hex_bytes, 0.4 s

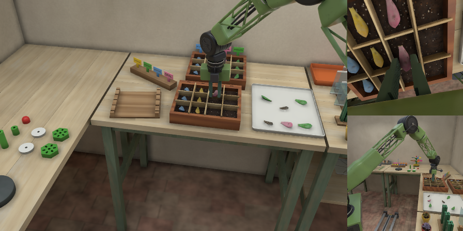R 172 757 1142, 7 100 -1, 98 -7 -18, 22. Base. Camera 831, 0 60 80, 100 -1 0

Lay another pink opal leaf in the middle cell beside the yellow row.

80580E85A7FD8047C2CC7800800800
